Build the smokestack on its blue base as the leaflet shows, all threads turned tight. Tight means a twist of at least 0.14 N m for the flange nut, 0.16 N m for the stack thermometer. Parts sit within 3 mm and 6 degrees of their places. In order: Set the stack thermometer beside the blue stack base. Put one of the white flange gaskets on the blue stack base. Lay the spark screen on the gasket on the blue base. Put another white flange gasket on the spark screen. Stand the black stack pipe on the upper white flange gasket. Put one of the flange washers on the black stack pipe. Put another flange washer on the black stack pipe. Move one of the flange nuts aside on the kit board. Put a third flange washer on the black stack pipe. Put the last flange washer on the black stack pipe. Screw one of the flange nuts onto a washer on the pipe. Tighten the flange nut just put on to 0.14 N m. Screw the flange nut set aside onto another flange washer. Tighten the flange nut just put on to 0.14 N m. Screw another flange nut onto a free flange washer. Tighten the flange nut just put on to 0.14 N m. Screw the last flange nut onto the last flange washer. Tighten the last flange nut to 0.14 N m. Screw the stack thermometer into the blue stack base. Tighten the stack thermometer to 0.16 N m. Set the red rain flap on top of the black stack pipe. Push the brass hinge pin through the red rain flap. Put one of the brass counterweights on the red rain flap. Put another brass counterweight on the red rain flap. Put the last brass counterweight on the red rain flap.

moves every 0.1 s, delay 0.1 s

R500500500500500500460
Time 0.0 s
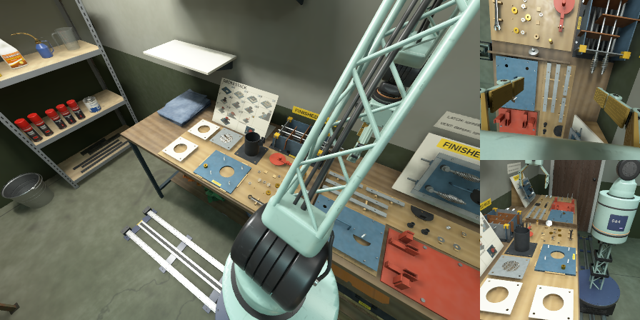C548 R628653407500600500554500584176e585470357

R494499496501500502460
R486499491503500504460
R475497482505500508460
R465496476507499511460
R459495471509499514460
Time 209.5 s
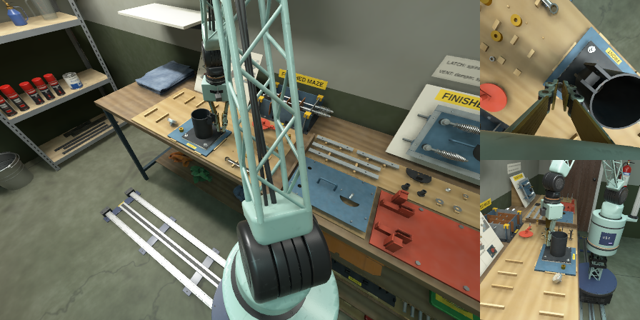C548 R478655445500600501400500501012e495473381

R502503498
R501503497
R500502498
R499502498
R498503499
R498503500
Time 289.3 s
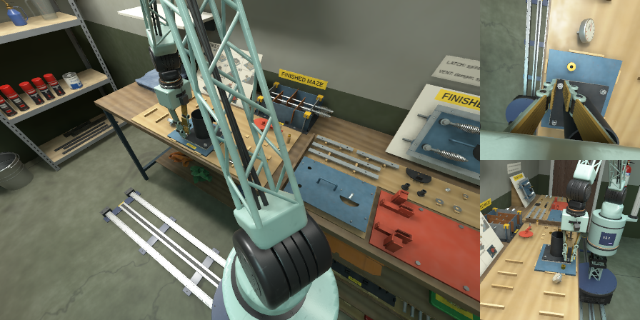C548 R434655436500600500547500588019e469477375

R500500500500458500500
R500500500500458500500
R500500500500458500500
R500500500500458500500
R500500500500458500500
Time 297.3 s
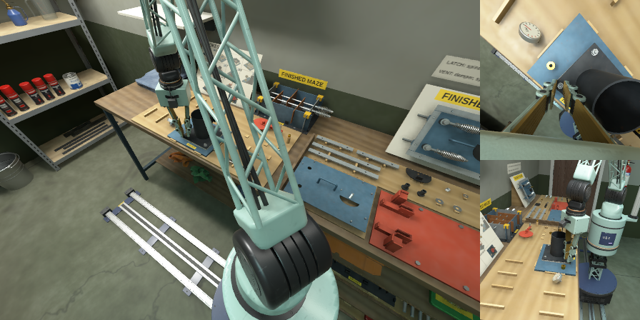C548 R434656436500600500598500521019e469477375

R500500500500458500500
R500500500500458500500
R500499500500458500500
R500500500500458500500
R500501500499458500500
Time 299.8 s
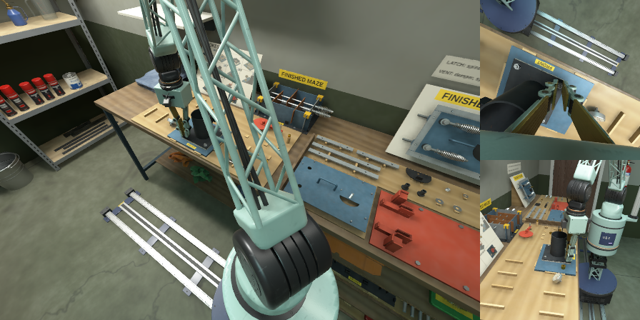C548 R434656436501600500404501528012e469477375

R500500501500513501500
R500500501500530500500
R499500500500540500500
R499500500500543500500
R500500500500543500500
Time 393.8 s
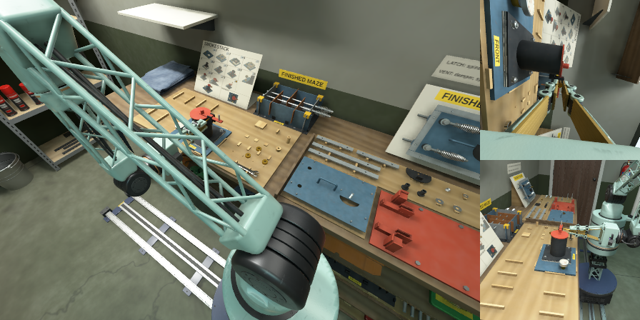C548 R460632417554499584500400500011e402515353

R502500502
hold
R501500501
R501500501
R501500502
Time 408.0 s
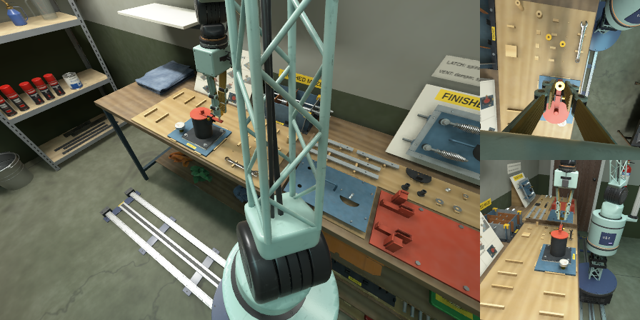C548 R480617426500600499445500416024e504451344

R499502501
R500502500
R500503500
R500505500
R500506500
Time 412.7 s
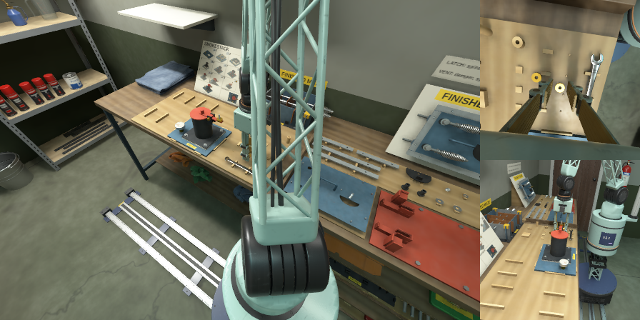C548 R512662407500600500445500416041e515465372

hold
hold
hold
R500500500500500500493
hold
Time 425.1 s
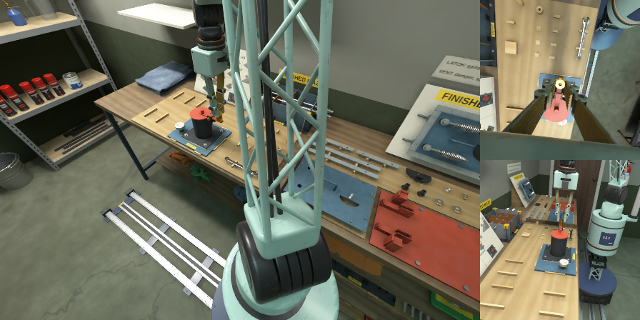C548 R478618427500600500446500416024e503452346

R500507500
R500506500
R500503500
R499501500
hold
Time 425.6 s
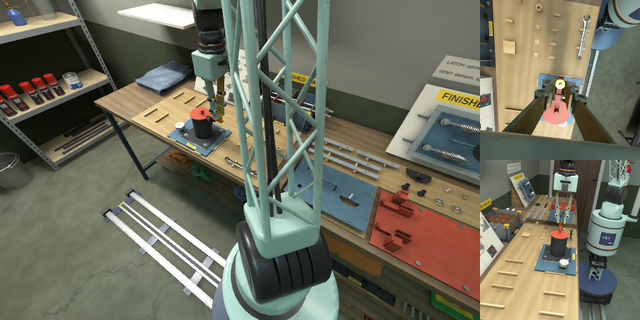C548 R478621427500600500446500416024e502453348

hold
hold
R500500500500500500512
hold
hold
hold
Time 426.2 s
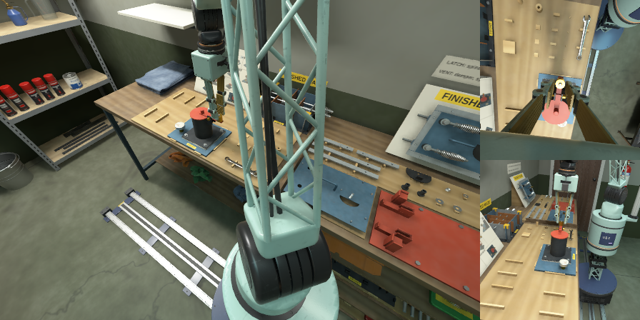C548 R478621427500600500446500416036e502453348

hold
hold
R500489500
R500477500500500500540
R502462498500500500540
R505455497500500500540
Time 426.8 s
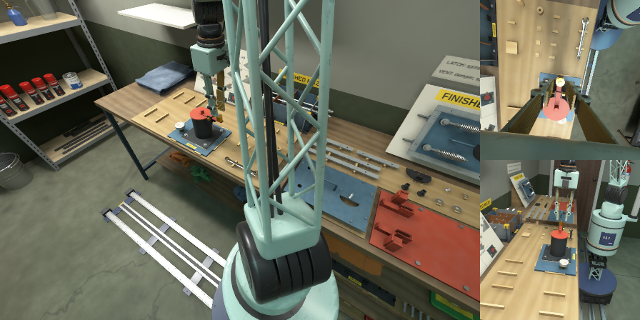C548 R478612427500600500446500416037e504450341

R508452495499500500540
R509456494499499500532
R508470496
R505482497
R503493499
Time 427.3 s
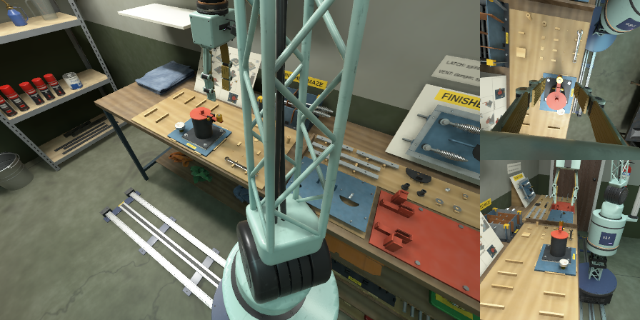C548 R482593425499600501447500415080e509445329

R501496499
hold
hold
R500500500
hold
hold
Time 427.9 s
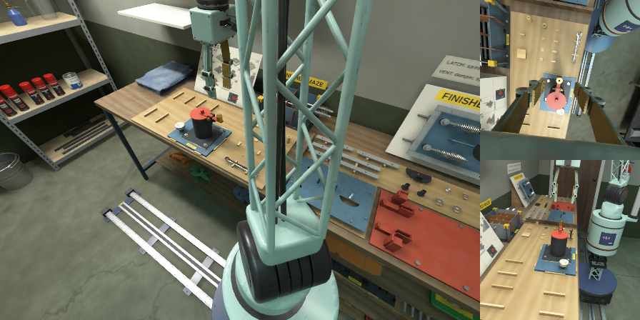C548 R482592424500600500447500415080e509445328

R493507505500500500460
R484515510500500500460
R475524517500500500460
R469529520500500500465
R465532523
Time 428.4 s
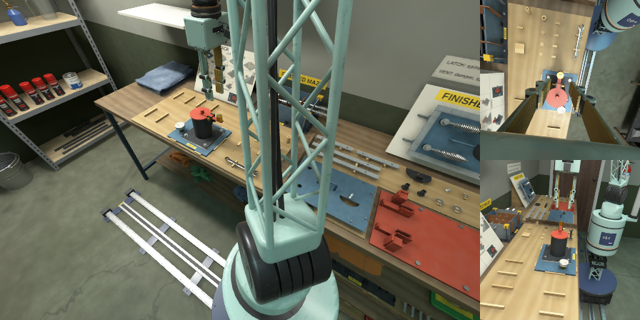C548 R475599429500600499447500415045e505447335

R465534523
R470536520
R476538516
R486533509
R495525503
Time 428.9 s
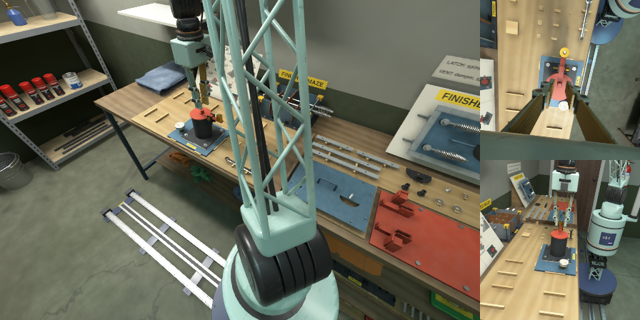C548 R459619439501600498447499415032e492459357

R501517500
R501512499
R501506500
R500502500
R500501500
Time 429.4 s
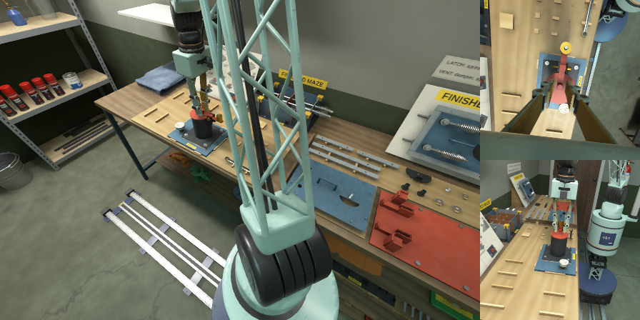C548 R459625439500600500447500415032e491460359

hold
hold
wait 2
R500500500500500500478
hold
hold
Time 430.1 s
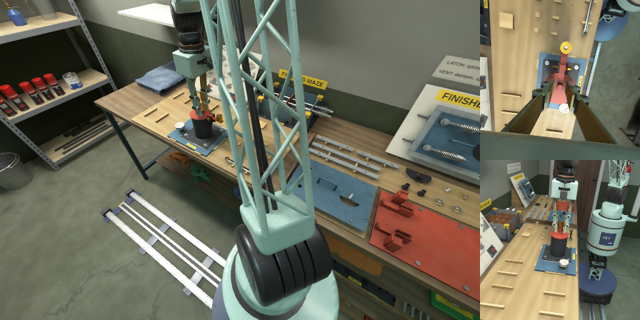C548 R459625439500600500447500415022e491460359

hold
hold
hold
R500500500500501500500
R500500500500501500490
R500500500500501500500
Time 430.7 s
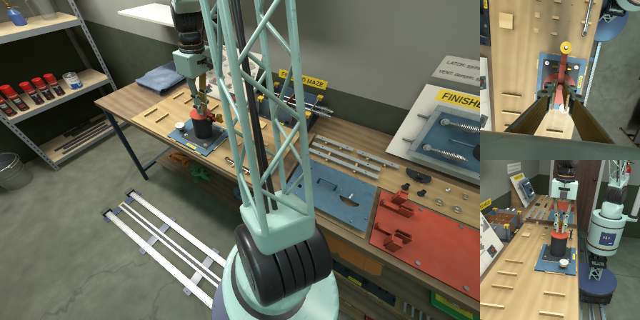C548 R459625439500600500446500416015e491460359

R500500499
R500500499500501500500
hold
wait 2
R500500500500501500517
hold
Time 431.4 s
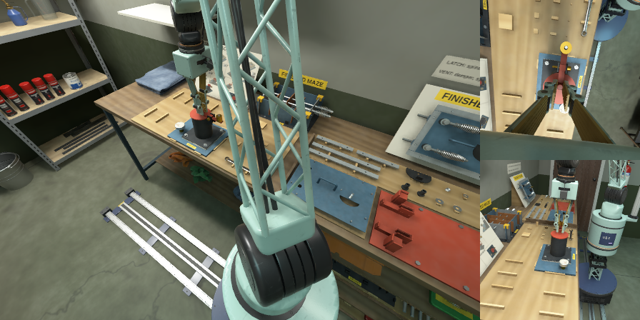C548 R459625439500600500445500416015e491460359

hold
hold
hold
hold
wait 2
R500488500
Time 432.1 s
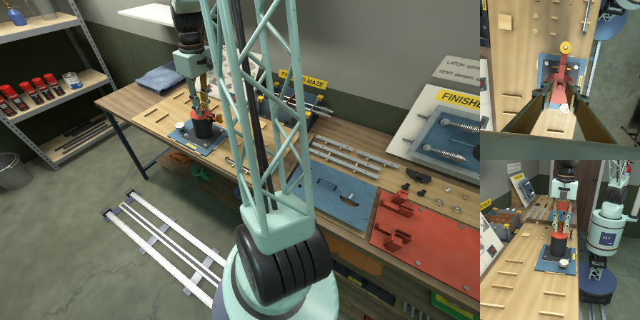C548 R459625439500600500445500417032e491460359

R501474499500500500540
R509460493500500500540
R518456488500500500540
R529457481500500500537
R535462476
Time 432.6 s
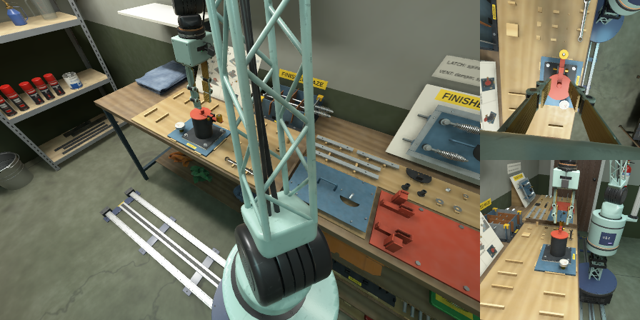C548 R464608436499600501445500417065e499452345

R538467475
R536470476
R526479483
R515487490
R507495495
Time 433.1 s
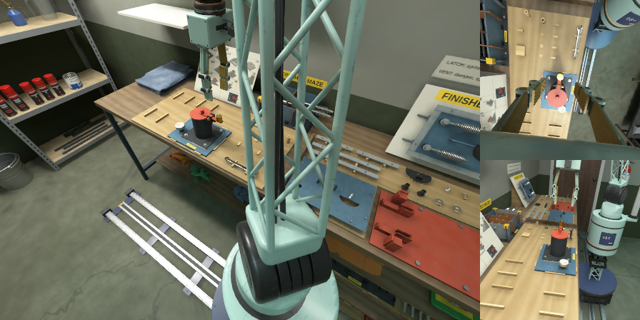C548 R480593425498600502445500417080e509445328

R504498497
R502499499
hold
hold
hold
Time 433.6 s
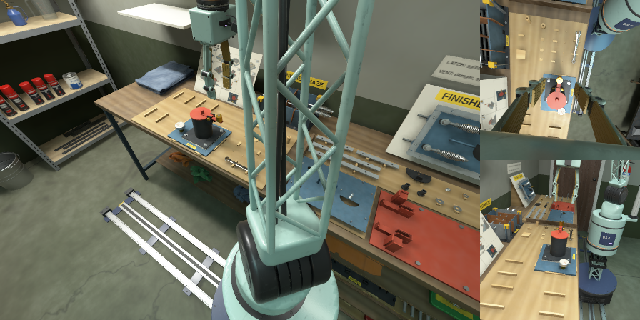C548 R482592424500600500445500417080e509445328

hold
hold
hold
hold
hold
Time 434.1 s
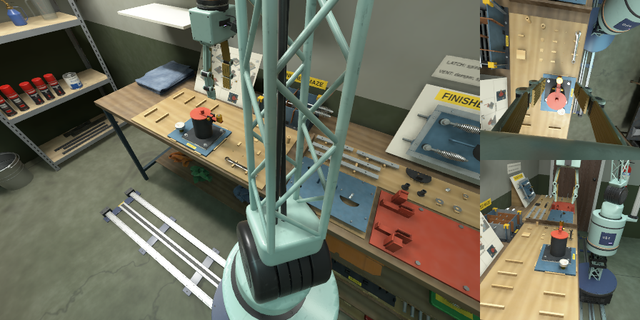C548 R482592424500600500445500417080e509445328

hold
hold
hold
hold
hold
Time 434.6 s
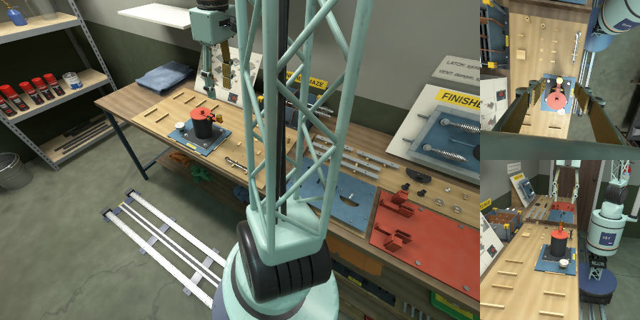C548 R482592424500600500445500417080e509445328

done
